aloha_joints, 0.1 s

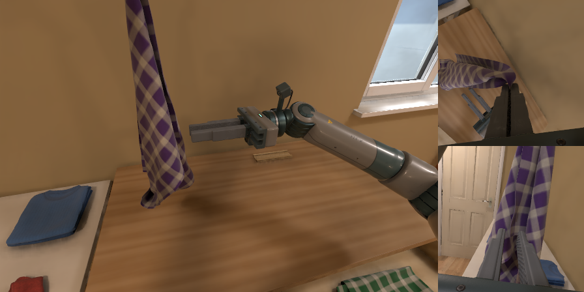R joints 73 43 -61 108 -30 43 -61, 543 2 1189, -16 99 0, 99 16 0, 20. L joints 158 15 -108 74 -55 89 129, 553 52 1492, 57 -6 -82, 78 -25 57, 2. Torso joints 652. Base. Head -6 32. Camera 144 -10 1400, 85 -8 -53, -10 -100 0
[2.766, 0.270, -1.889, 1.293, -0.964, 1.549, 2.254, 0.02, 1.272, 0.753, -1.072, 1.877, -0.520, 0.752, -1.064, 0.16, 0.652, 0.000, 0.000, 0.000, -0.099, 0.551]

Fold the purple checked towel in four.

[2.766, 0.270, -1.889, 1.293, -0.964, 1.550, 2.255, 0.00, 1.277, 0.741, -1.080, 1.880, -0.529, 0.737, -1.057, 0.16, 0.652, 0.000, 0.000, 0.000, -0.099, 0.554]
